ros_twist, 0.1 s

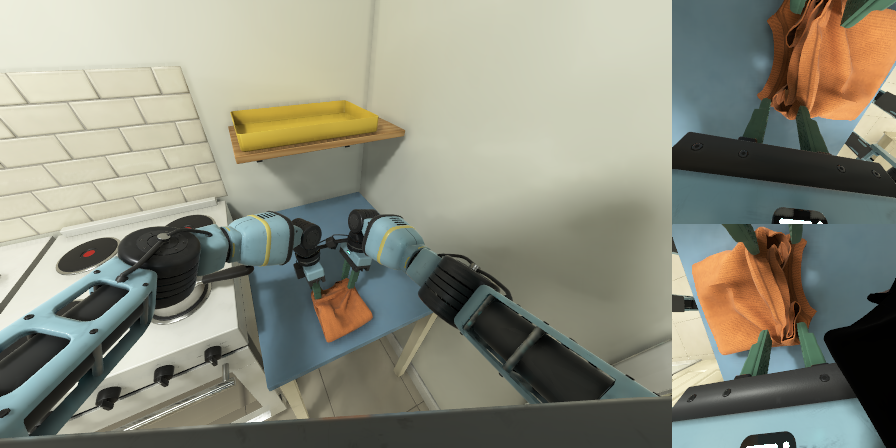R 526 -64 851, -28 21 -94, 91 36 -19, 35. L 497 40 848, -18 -9 -98, -92 -35 20, 35. Base. Head -3 40. Camera 97 -4 1451, 76 -4 -65, -5 -100 0

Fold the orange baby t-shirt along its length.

right_twist: {linear: {x: 0.012, y: 0.006, z: 0.047}, angular: {x: 0.04, y: -0.11, z: 0.00}}
right_gripper: {position: 0.039}
left_twist: {linear: {x: 0.007, y: 0.004, z: 0.045}, angular: {x: 0.02, y: -0.12, z: 0.00}}
left_gripper: {position: 0.038}
cmd_vel: {linear: {x: 0.000, y: 0.000}, angular: {z: 0.00}}
head: {pan: 0.00, tilt: 0.00}
